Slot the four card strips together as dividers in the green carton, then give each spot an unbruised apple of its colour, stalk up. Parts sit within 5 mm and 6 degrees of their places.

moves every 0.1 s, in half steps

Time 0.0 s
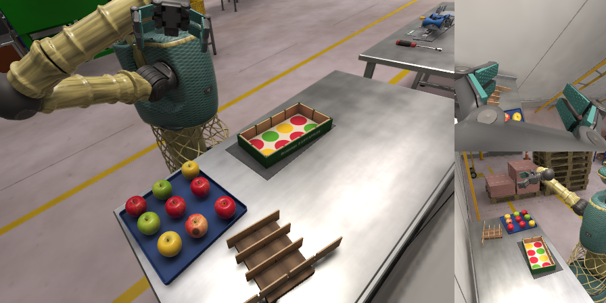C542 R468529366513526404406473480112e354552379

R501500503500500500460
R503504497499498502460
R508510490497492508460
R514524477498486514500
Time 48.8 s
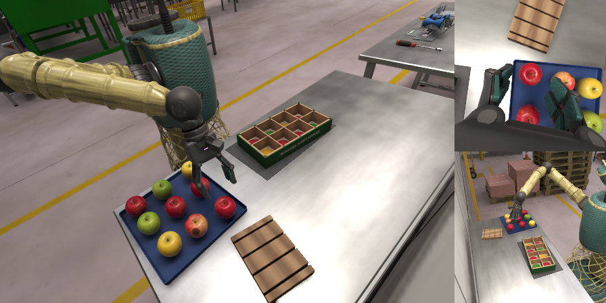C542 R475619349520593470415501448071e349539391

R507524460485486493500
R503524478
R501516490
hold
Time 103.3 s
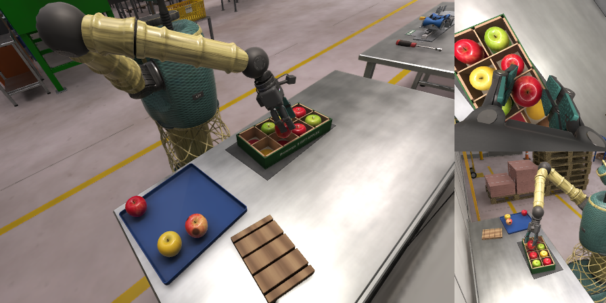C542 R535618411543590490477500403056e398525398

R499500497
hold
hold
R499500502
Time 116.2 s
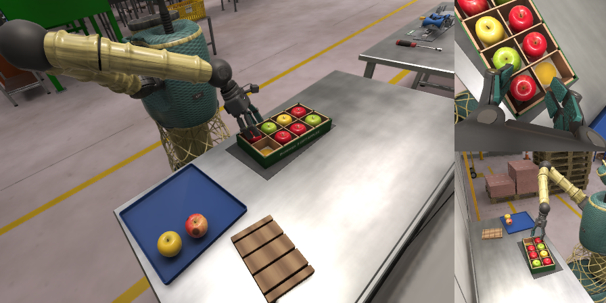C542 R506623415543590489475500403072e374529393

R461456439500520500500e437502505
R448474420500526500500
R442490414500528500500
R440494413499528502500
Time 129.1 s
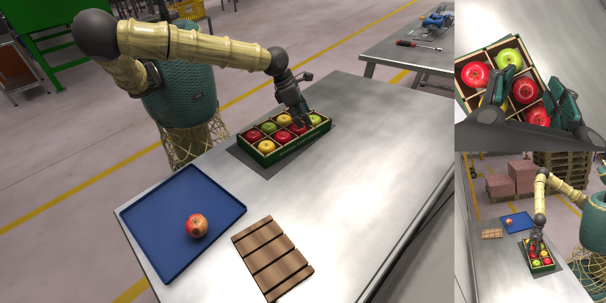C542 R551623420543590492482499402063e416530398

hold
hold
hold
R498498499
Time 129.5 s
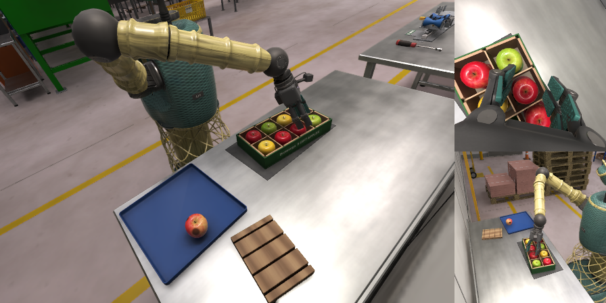C542 R551623420543590492482499402063e416531398

hold
R498498499
hold
hold
R500500500
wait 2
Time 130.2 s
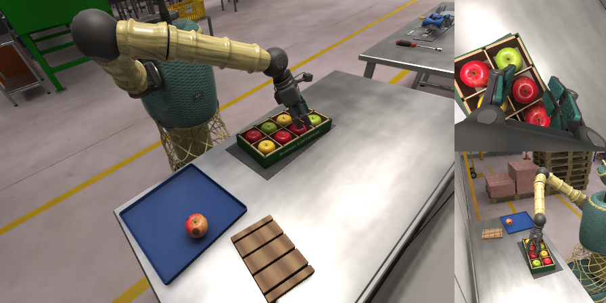C542 R551623420543590492482499402063e416530398

R501512503
R501526503
R501532503
R500528500
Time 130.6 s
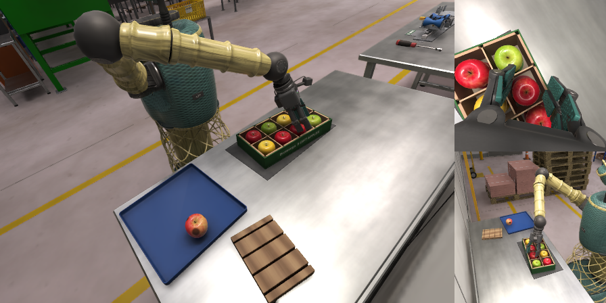C542 R551628420543590492482499402063e417532397

R500516500
R499506502
hold
R499500502500500500490
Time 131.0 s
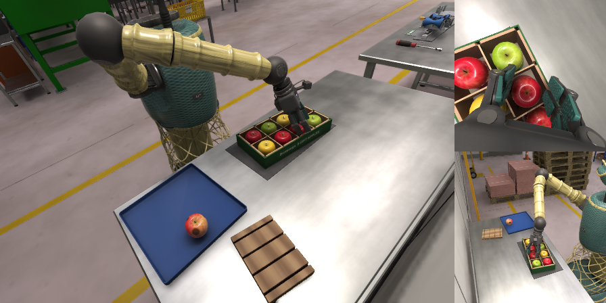C542 R551630420544590492482499402063e418532397

hold
hold
R502498501
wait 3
R501498503
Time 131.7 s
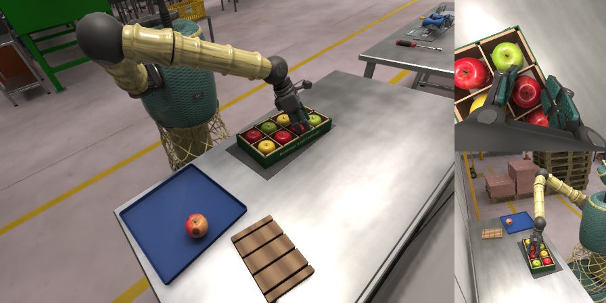C542 R551630420544590492482500402054e418532397

R501496503
R504496506
R506498506
R505502504
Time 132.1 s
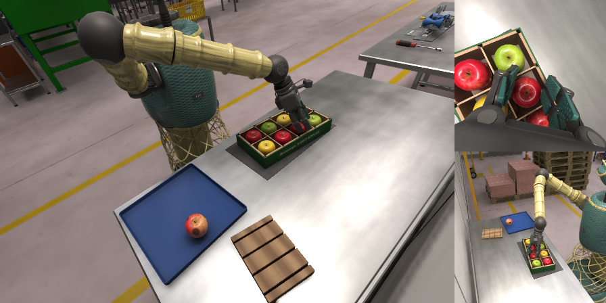C542 R552629421544590492482500402054e419532398

R502504501
hold
hold
hold
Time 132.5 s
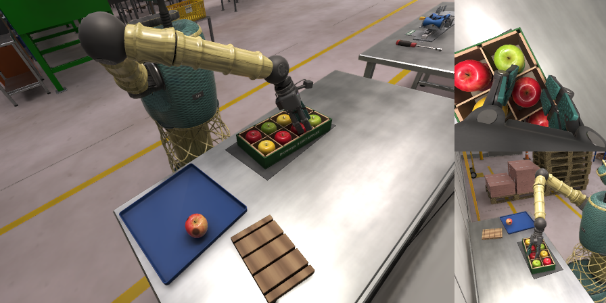C542 R552630421544590492482500402054e419532398

R499500502500500500508
hold
hold
R500498500
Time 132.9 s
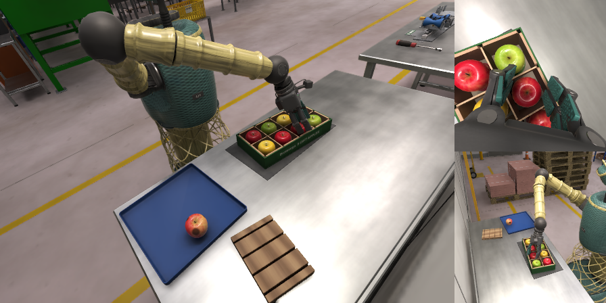C542 R552630421544590492482500402062e419532398

hold
hold
R500492500
R500480500
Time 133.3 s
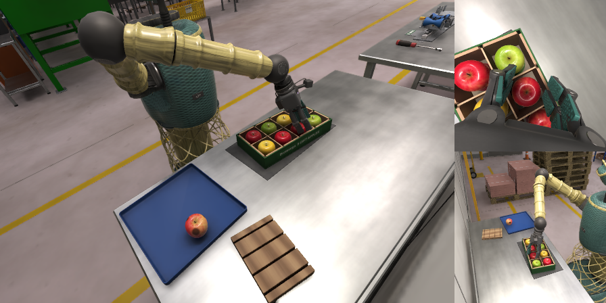C542 R552629421543590492482500402062e419532398

R500460500500500500540
R497438501500500500540
R487424502500500500540
R473414506500500500536
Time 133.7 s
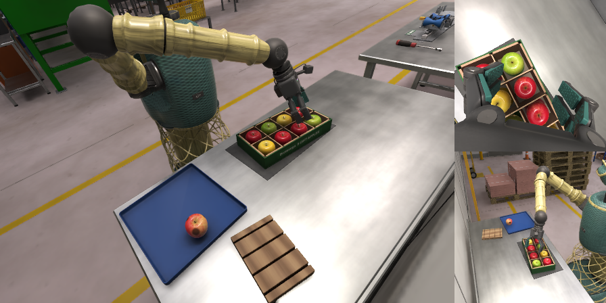C542 R550615421544590492482500402111e414528399

R458416507
R446424510
R442434510
R446442512
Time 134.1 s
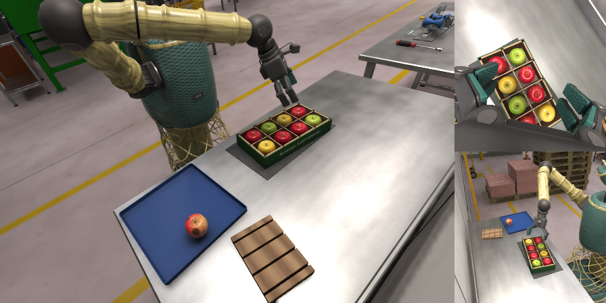C542 R540600423544589492482500402112e400522400

R454454510
R468468506
R482482503
R494494500
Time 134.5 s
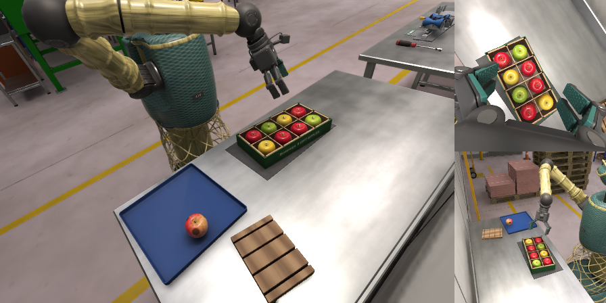C542 R532592425544589492482500402112e392519401

R500500500
hold
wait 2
R501500503
R503502503
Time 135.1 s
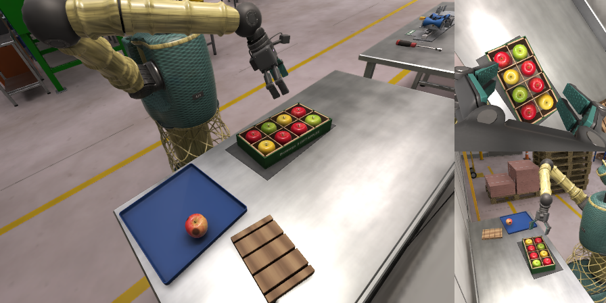C542 R532592425544590492482500402112e392519401

hold
hold
hold
hold
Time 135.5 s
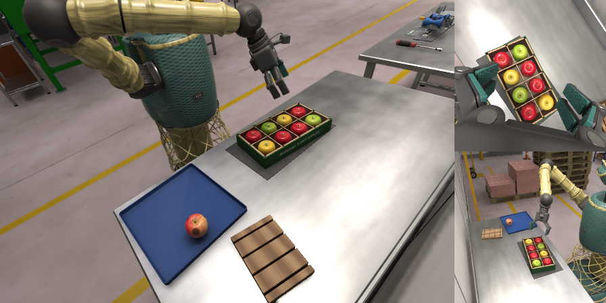C542 R532593425544590492482500402112e392519401

hold
hold
hold
hold
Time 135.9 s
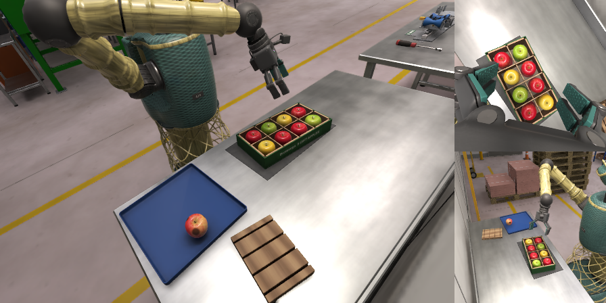C542 R532593425544590492482500402112e392519401

done
